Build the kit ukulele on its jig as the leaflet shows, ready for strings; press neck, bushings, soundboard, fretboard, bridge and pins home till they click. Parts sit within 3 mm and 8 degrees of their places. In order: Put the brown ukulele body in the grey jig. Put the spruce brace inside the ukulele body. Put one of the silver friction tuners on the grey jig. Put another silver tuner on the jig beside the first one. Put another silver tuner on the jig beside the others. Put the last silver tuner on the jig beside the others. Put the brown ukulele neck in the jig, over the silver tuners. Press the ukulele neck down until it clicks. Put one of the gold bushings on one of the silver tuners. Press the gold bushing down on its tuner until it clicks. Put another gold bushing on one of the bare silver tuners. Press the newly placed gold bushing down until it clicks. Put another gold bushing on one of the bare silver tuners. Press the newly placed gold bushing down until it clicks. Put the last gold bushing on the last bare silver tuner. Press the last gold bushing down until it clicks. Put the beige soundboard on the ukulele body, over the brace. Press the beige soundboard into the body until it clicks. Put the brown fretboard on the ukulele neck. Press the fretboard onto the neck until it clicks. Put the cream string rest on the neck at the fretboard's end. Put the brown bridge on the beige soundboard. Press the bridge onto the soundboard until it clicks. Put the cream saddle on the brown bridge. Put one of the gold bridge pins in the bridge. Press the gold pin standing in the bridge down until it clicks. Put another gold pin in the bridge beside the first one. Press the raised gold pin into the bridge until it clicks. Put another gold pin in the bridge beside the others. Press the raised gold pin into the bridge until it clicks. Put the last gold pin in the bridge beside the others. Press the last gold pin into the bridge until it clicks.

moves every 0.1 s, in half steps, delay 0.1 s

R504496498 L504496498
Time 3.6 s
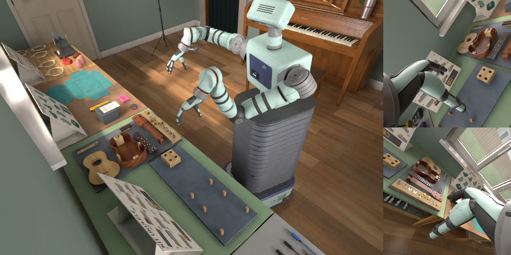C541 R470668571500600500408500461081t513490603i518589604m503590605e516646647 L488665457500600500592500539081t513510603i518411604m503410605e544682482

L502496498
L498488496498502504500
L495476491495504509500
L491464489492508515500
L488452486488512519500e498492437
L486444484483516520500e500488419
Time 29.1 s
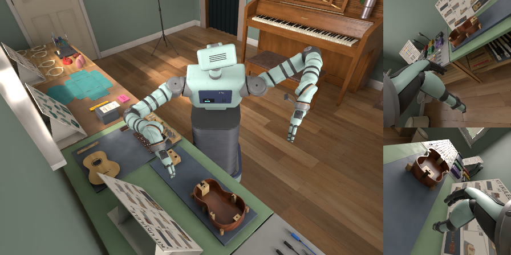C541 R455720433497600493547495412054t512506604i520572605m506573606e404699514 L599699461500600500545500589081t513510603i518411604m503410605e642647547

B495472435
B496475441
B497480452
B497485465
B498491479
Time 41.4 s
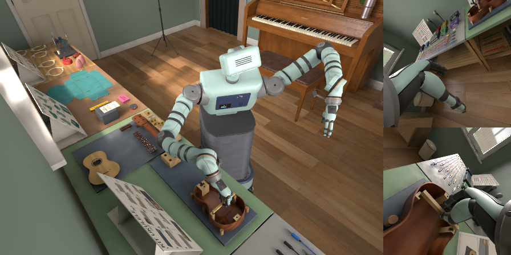C541 R520727393496599490563494422003t512531604i520545605m504546605e456702466 L644699467500600500524500597081t513510603i518411604m503410605e665647562

hold
R498500502
R496504502500502502500
R494506499
R496504500
R498504502
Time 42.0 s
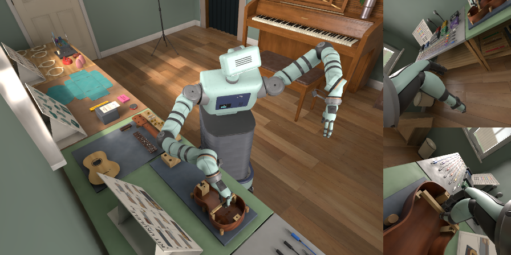C541 R519728392495599490562495422003t511531604i519546605m504546605e456703466 L644699467500600500524500597081t513510603i518411604m503410605e665647562

R500506504
R500508502
R498508502
R498508502
R498506502
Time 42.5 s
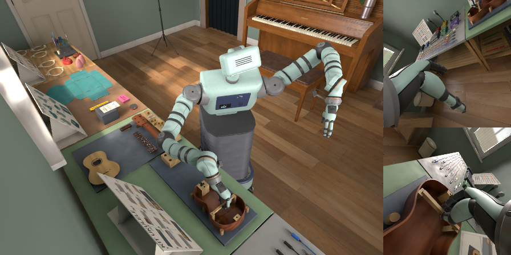C541 R519730392495599490562495422003t511531604i519546605m504546605e456704466 L644699467500600500524500597081t513510603i518411604m503410605e665647562

hold
hold
hold
Rt501510497i499495498m500495498
Rt501500500i500499500m500499500
Rt500499500i500501500m500501500
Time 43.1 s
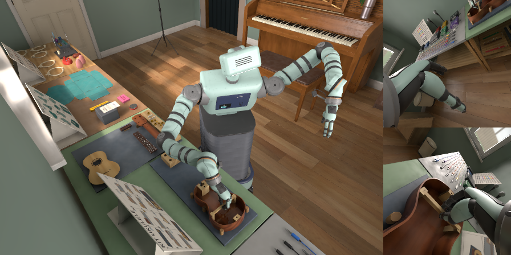C541 R519732392495599490562495422003t511530604i519546605m504546605e456704466 L644699467500600500524500597081t513510603i518411604m503410605e665647562

Rt500499500i500502500m500502500
Rt500499500i500502500m500502500
Rt500498500i500503500m500503500
Rt500495500i500506500m500506500
Rt501496500m501506500
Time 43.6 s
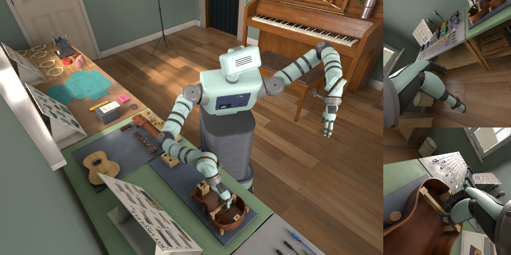C541 R519732392495599490562495422008t512528605i520549605m504549606e456704466 L644699467500600500524500597081t513510603i518411604m503410605e665647562

hold
Ri500502500
R500486504500502500500
R499468510
R497454526502506498500
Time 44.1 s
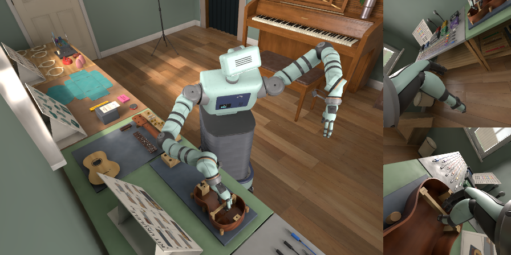C541 R519731392495599490562495422018t513524604i520554605m505555606e456704466 L644699467500600500524500597081t513510603i518411604m503410605e665647562

R494444550504514497500
R493452572504518497500
R491474590507522495500
R490490598509526495500
R490496598511526495500
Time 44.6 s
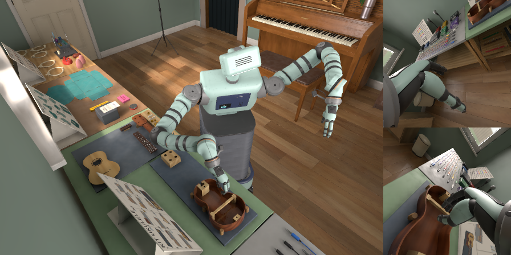C541 R518720408497600493550496414018t513524605i520554605m505555606e447698469 L644699467500600500524500597081t513510603i518411604m503410605e665647562

R492500584509522495500
R495498562506516497500
R495498540506510497500
R498498518504504498500
hold
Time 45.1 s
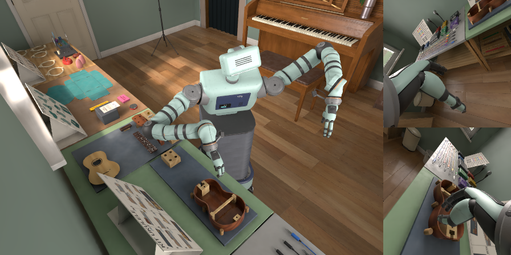C541 R516720427500600499534499406018t513524605i520554605m505555606e439693474 L644699467500600500524500597081t513510603i518411604m503410605e665647561

hold
hold
R498498502 B500502496
B500506489
B500509481
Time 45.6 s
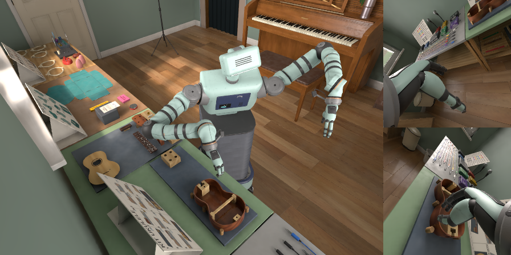C541 R515720428500600500533500406018t513524605i520554605m505555606e439693475 L643699467500600500524500597081t513510603i518411604m503410605e665647561

B501513472
B501517464
B501520457
B501523451
B501526444
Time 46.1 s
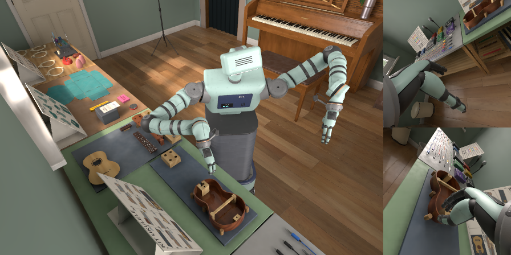C541 R506720432500600500522500402018t513524605i520554605m505555606e436693488 L638699456500600500535500594081t513510603i518411604m503410605e671647547

B501528438
B502531434
B503533429
B503535425
B502536422
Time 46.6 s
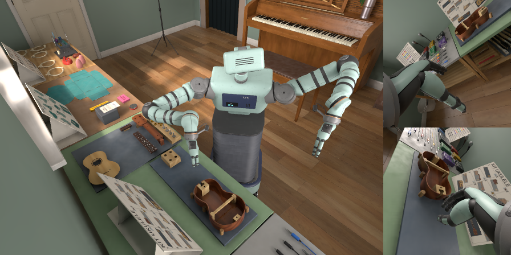C541 R489720444500600500498500400018t513524605i520554605m505555606e434693516 L623699436500600500557500582081t513510603i518411604m503410605e676647516

B503537421
B503538419
B503538419
B503537420
B503536421
